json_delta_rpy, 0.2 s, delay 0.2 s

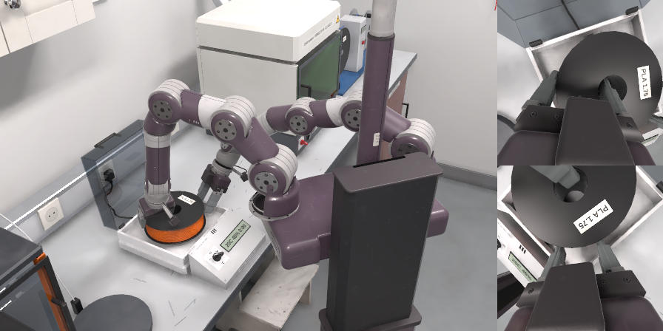R 383 334 103, -9 51 -85, 98 19 1, 61. L 349 495 110, 45 11 -89, 27 -96 2, 80. Camera -905 480 1112, 81 -19 -56, -26 -97 -4

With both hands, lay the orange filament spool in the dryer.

{"right": {"position": {"x": 0.5, "y": -0.3, "z": -0.8}, "grip": 0.64}, "left": {"position": {"x": -0.5, "y": 0.2, "z": -0.7}, "grip": 0.75}}
